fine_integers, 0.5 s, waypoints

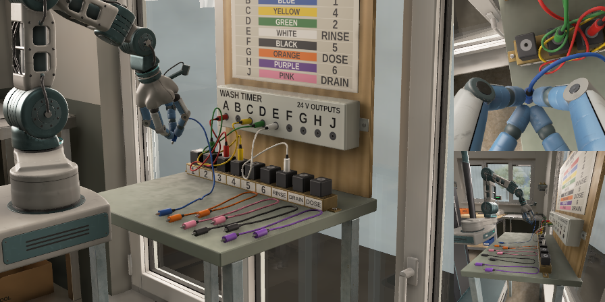R 502 156 130, 39 5 -92, -75 -56 -35, 10, tips 0 -18 156, 18 0 156, 0 11 153, -9 0 153. Base. Camera -643 -1367 523, 64 73 -23, 75 -66 -2
50161,15580,13039,-25434,13294,-4738,1003,0,-1846,15587,1791,0,15585,0,1058,15331,-910,0,15284,0,0,0

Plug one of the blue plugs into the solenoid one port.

57606,15535,11030,-24780,11345,-9688,0,0,-660,14992,7,0,14592,0,-210,14542,264,0,14596,-32,-1,2
